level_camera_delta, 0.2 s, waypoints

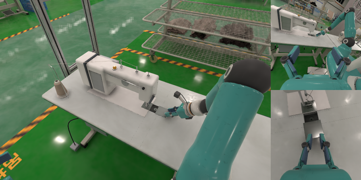R 188 661 482, -52 74 42, 62 0 78, 23. L -331 419 130, 74 13 66, 66 -33 -67, 96. Camera 1357, 0 71 71, 100 0 0

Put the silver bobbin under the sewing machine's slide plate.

R479500511500500500501 L500500500
